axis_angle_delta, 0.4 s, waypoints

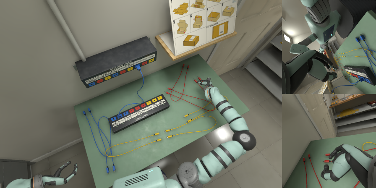R 582 -662 935, 86 13 -49, -7 -93 -37, 12, tips 14 22 90, 14 57 91, 5 36 62. L 417 249 1075, 56 -66 -50, 77 64 0, 23, tips 12 -21 105, 18 -57 105, 3 -57 105. Base. Camera 253 -57 1806, 43 -18 -88, -44 -90 -3

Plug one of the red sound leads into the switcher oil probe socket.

right position: 1.5 -4.6 -5.1; rotation: -0.86 0.45 0.23 22.7; gripper: 1.2; thumb: 0.0 0.0 -0.1; index: -0.1 0.0 0.0; middle: 0.0 0.0 0.1
left position: 0.0 0.0 0.0; rotation: 0.94 -0.30 -0.14 0.1; gripper: 2.2; thumb: 0.0 0.0 0.0; index: -0.1 0.0 0.0; middle: 0.0 0.0 -0.1
base: 0.0 0.0 0.0
